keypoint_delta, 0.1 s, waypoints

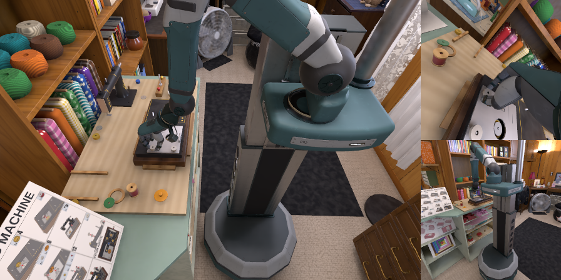R -191 640 527, -2 100 0, -99 -2 17, 9, tips 16 31 124, 15 65 126, 6 45 69. Base. Camera 1606, 2 75 66, 100 -2 0

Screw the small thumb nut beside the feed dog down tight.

R500500501505500498497500500t499497500i499502500m500500499 B500500500
